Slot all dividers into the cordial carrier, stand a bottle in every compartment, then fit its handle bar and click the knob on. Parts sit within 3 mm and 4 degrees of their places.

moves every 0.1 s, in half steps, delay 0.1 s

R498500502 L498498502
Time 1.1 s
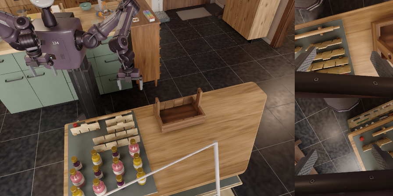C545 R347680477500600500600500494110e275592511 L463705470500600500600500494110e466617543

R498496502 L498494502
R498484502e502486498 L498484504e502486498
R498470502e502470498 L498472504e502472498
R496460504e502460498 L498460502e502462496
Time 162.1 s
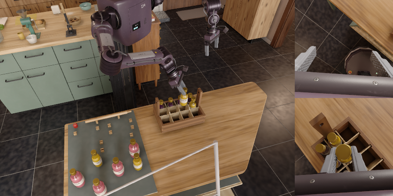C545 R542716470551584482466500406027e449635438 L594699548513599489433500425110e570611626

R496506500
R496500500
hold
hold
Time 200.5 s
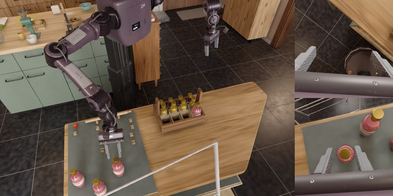C545 R448723372506587450401500488042e389628447 L594699548513599489433500425110e570611625

R498546504
R498552504e525508483
R500546504
R500524502
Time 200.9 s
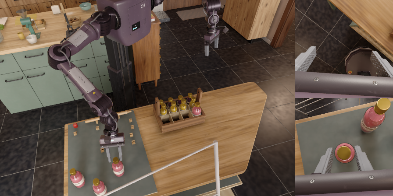C545 R448734372506587450401500488042e393630444 L594699548513599489433500425110e570611625

hold
hold
hold
hold
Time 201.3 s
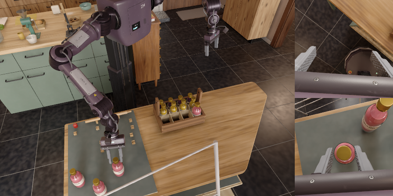C545 R448735372506587450401500488042e394630444 L594699548513599489433500425110e570611625

hold
R500498502500500500460
R500498502500500500460
R500498502500500500460
R498498502500500500460
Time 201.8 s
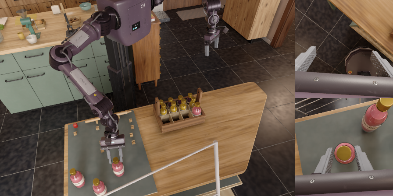C545 R448735372506587451401500488032e394630444 L594699548513599489433500425110e570611625

hold
hold
R500498504
hold
R500488504
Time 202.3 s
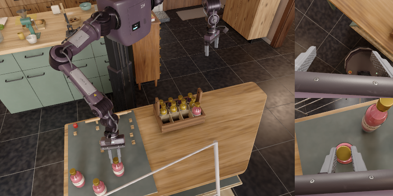C545 R448735372506587450401500488027e394630444 L594699548513599489433500425110e570611625

R500468502
R508456504498498500500
R521462515498494498500
R543472531498488498500
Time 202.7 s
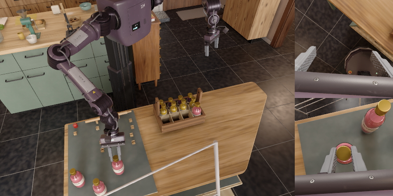C545 R450729374507587451401500486027e391628446 L594699548513599489433500425110e570611625

R569474542500482500500
R590478551500478500500
R596480555500476500500
R596482557500476500500
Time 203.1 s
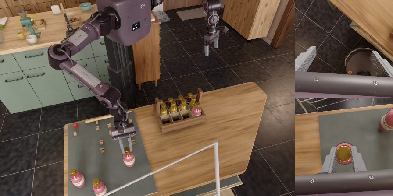C545 R465725382513587452404500473027e393629444 L594699548513599489433500425110e570611625

R592482559500476498500
R590482561498476498500e543502482
R588484565498476500500e547502480
R588482567500476500500e549502480
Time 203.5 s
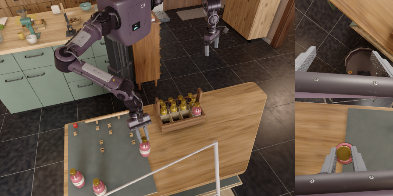C545 R485722395522586455410500456027e401630441 L594699548513599489433500425110e570611625

R584484567500476500500e549504482
R584482569500474498500e552504486
R583484573500474498500e558502488
R579482575500476500500
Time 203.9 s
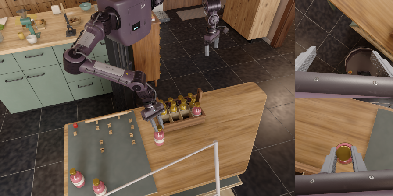C545 R504719410530587460420500439027e411630437 L594699548513599489433500425110e570611625

R577482577500476500500
R575482579500476498500
R573484582500476498500
R569484584500476500500
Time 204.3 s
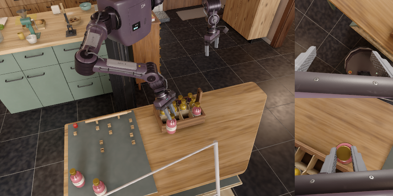C545 R521716427537586466433500426027e423631435 L594699548513599489433500425110e570611626

R567484586500476500500
R567482586500476500500e574500505
R567482584500476498500e572496508
R557484574500478498500
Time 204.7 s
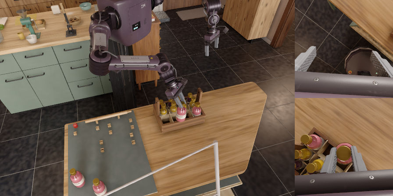C545 R537713445542587474448500415027e438632436 L594699548513599489433500425110e570611626

R544488559500482500500
R527494537500490500500
R509504516500496498500
R496506502
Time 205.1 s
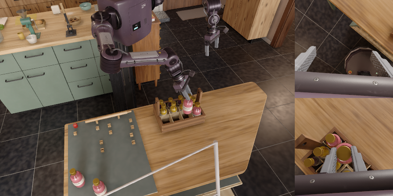C545 R546713456545587479457500410027e449632438 L594699548513599489433500425110e570611626

R494502498
hold
hold
hold
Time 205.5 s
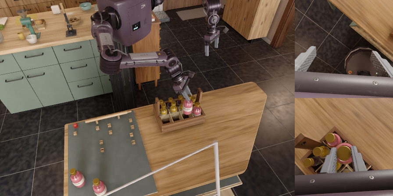C545 R546714456546586479458500409027e449632438 L594699548513599489433500425110e570611626

hold
R496496500
R494496498
R492496498
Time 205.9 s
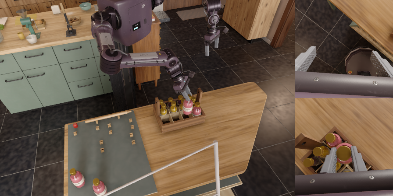C545 R546714456546586479458500409027e449632438 L594699548513599489433500425110e570611626

hold
hold
hold
R500510500
R500526500500500502500
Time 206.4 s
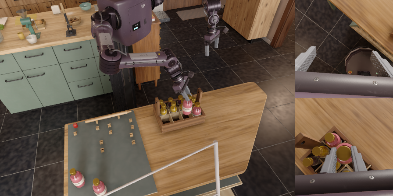C545 R545714456546586479458500409027e449633438 L594699548513599489433500425110e570611626

R498538500
R498540500
R496548502
R496552502
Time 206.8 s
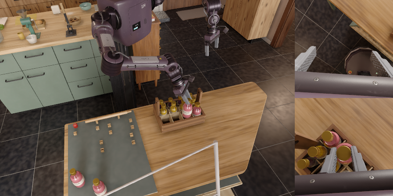C545 R546722456545587479457500409027e450636439 L594699548513599489433500425110e570611626

R496548500
R496538500
R496520500
hold
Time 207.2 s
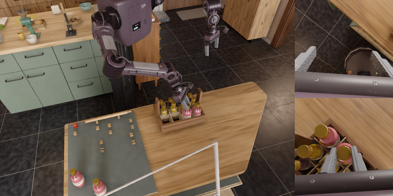C545 R546733456545587479458500409027e451641440 L594699548513599489433500425110e570611626

hold
R498498500500500498515
hold
hold
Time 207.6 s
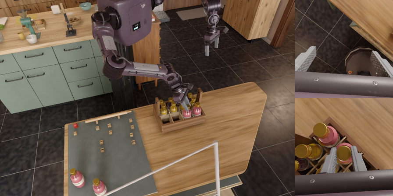C545 R546734456545587479458500409027e451642440 L594699548513599489433500425110e570611626

hold
R496496500
R496472500e506484500
R496446500
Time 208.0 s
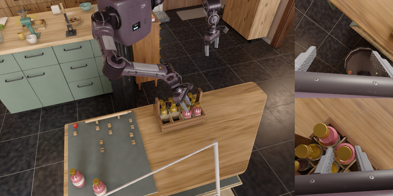C545 R546734456545587479458500409042e451642440 L594699548513599489433500425110e570611626

R494434496500502500500
R487438484500504502500
R472460457500510500500
R454486430500516500500
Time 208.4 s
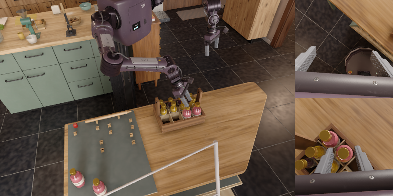C545 R545721454545587478456500410042e449635438 L594699548513599489433500425110e570611626

R443498412500520500500
R441500406500522500500
R439502406500522500500
R441502408500522500500e456492498
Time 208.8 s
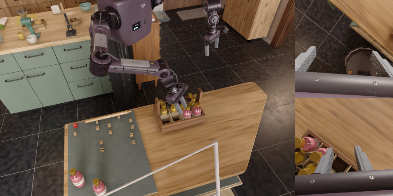C545 R534719436541587472444500417042e436634436 L594699548513599489433500425110e570611626

R441502406500522500500e458488497
R441500406500522500500
R437500408500522500500
R433502412500522500500
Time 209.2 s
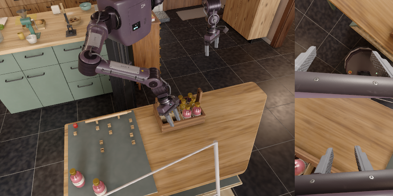C545 R522720415536587466431500428042e426632435 L594699548513599489433500425110e570611626

R429502414498522500500
R427500416498522500500
R423500421500522500500
R419500425500522500500
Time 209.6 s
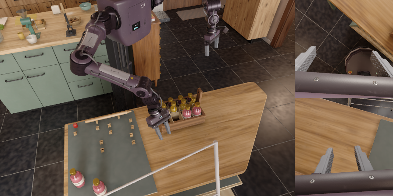C545 R507721395529587460420500441042e417631436 L594699548513599489433500425110e570611626

R415500429498522500500
R414502433500524500500e476492505
R410502435500524500500
R408498439498522500500
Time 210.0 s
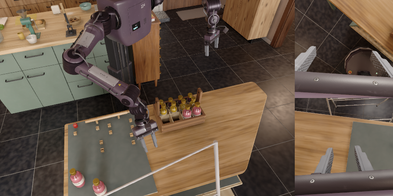C545 R486722377521587455409500458042e408630438 L594699548513599489433500425110e570611626

R402500445500522500500
R402500449500522500500
R400500451498522500500
R400500453498522500500
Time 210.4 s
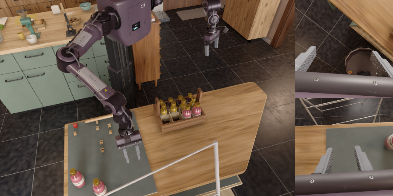C545 R465722364513587452404500473042e401630441 L594699548513599489433500425110e570611625

R402500453500522500500
R400500453500522500500
R400502455500522500500
R404500455500520500500
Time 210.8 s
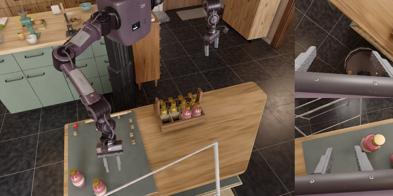C545 R446723355506587451401500488042e398630442 L594699548513599489433500425110e570611625

R423498465498516500500
R445498476498512500500
R470496489
R492496500500502500500
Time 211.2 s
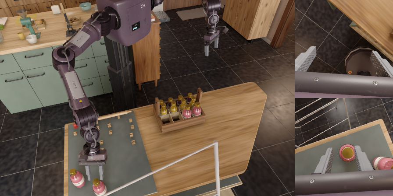C545 R428723346500587450400500501042e398631442 L594699548513599489433500425110e570611625

hold
hold
hold
R498498502
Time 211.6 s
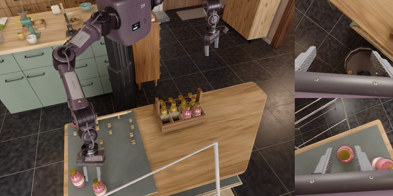C545 R428723346500587450400500501042e398631442 L594699548513599489433500425110e570611625

R498510504
R500534506
R502548508e530512487
R502550506e532518487
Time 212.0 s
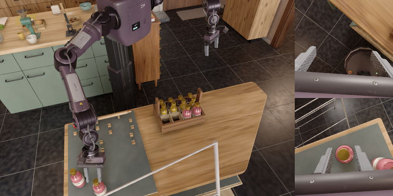C545 R428728346500587450400500502042e399632442 L594699548513599489433500425110e570611625

R500534502
R498516504
R500500504
hold
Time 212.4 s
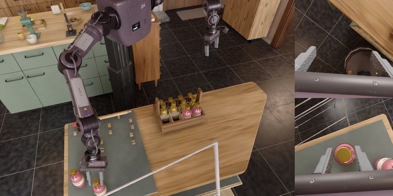C545 R428735346500587450400500501042e403634440 L594699548513599489433500425110e570611625

hold
hold
hold
R502498504
R502496506
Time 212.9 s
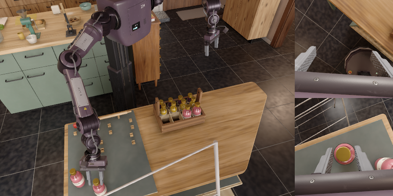C545 R428735346500587450400500501042e403634440 L594699548513599489433500425110e570611625

hold
hold
hold
R500498502500500500460
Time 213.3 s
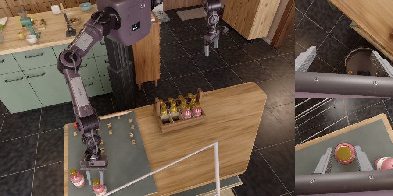C545 R428735346500587450400500502042e403634440 L594699548513599489433500425110e570611625

R500498502500500500460
R500498504500500500460
hold
R500496504498500500463
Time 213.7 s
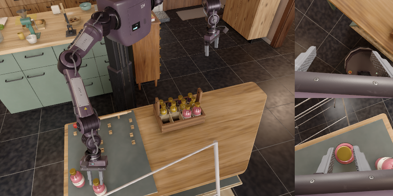C545 R428735346500587450400500502030e403634440 L594699548513599489433500425110e570611625

hold
hold
R500496502
R500492502
R500476502
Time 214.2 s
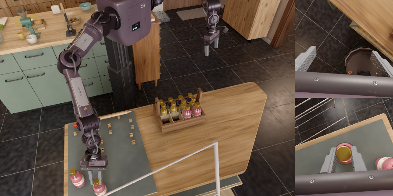C545 R428735346500587450400500501027e403634440 L594699548513599489433500425110e570611625

R502458504500500500500
R518456513500496500500
R539464527498492500500
R567474540498486500500
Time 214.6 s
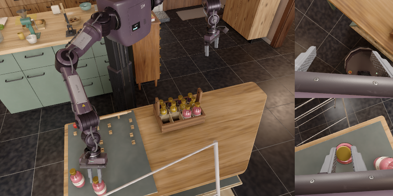C545 R430729347500587450400500500027e400632441 L594699548513599489433500425110e570611626

R588480551500480500500
R598482559500478500500
R594484563500478498500
R588484569500476498500
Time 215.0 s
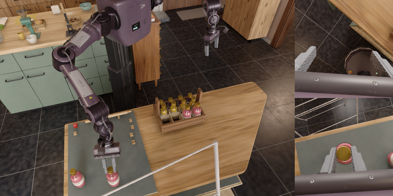C545 R450725359507587450401499485027e398630442 L594699548513599489433500425110e570611625

R585482573500476500500
R583484579500476500500
R581486583500476500500e512494494
R577484583500478500500
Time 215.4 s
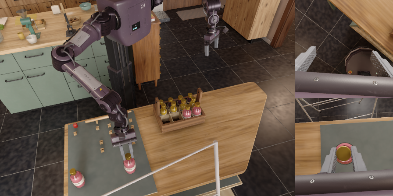C545 R466723373515587452405500469027e397629442 L594699548513599489433500425110e570611626

R577482585500478498500
R573486590500476498500
R569486590500476500500
R569486590500476500500
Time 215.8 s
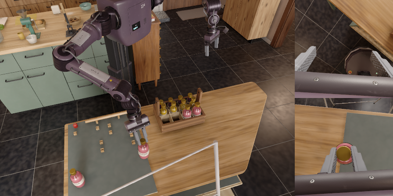C545 R485720394525586456413500451027e400629441 L594699548513599489433500425110e570611625

R569484590500476500500
R569484590500478500500e545498484
R569484590500478500500
R569484590500476498500
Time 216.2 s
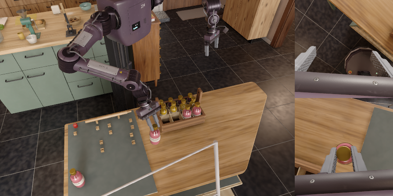C545 R500717413531587461423499436027e409629438 L594699548513599489433500425110e570611625

R567486590500476500500
R567484590500478500500
R569484592500478498500
R567486592502476498500e572502494
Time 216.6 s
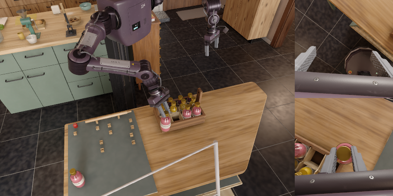C545 R516714433538587467435499424027e421631436 L594699548513599489433500425110e570611625

R565486586500476500500e578496495
R552486570500482500500
R536490553500488500500
R517500527500492498500
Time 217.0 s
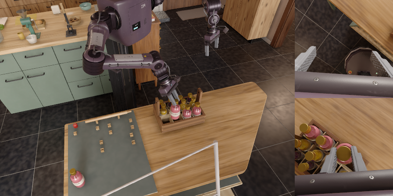C545 R528713448542587473447500415027e433631435 L594699548513599489433500425110e570611626

R502506508
R494506498
hold
hold
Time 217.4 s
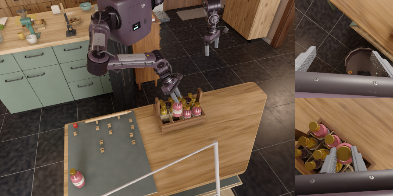C545 R530714452544586475450500413027e436632435 L594699548513599489433500425110e570611626

R498496502
R498498502
R498510502500502500500
R496526500500502502500
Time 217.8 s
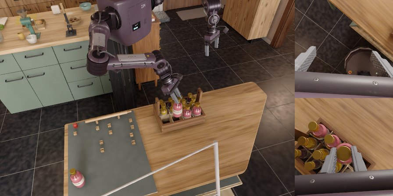C545 R531714452544586475450500414027e436632435 L594699548513599489433500425110e570611626

R496536500
R496542502
R496548502
R496550500
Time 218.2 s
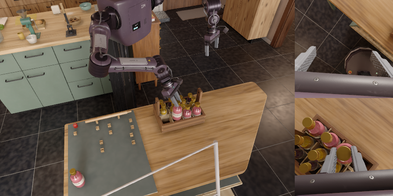C545 R531724452542587475449500414027e437637436 L594699548513599489433500425110e570611626

R496548500
R496538502
R496520502
hold
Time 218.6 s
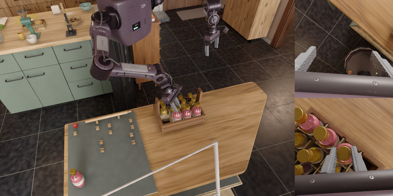C545 R531733452542587475449500414027e438640437 L594699548513599489433500425110e570611626

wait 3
R496496500
R496496498
hold
hold
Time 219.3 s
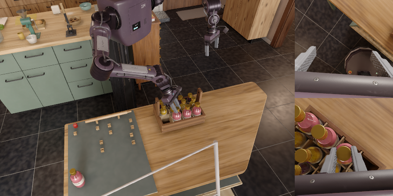C545 R530734451542587475449500414027e438641437 L594699548513599489433500425110e570611626

hold
R498498502500500500515
hold
hold
R496498500
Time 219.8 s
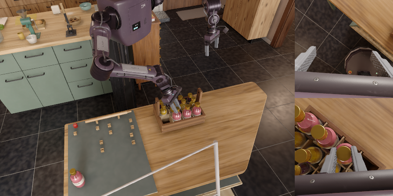C545 R530734451542587475449500414028e438641437 L594699548513599489433500425110e570611626

hold
hold
R498486500
R498460500
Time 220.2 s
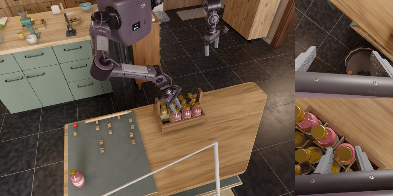C545 R530733451542587475449500414042e438640437 L594699548513599489433500425110e570611626

R496440498
R492434494500502500500e494468494
R477446479500506500500
R456472451500514500500
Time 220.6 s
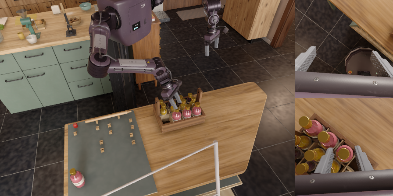C545 R529721450543587474448500415042e436636436 L594699548513599489433500425110e570611626

R438492430500520500500
R427500422500522500500
R423502423500524500500
R421502423500524500500
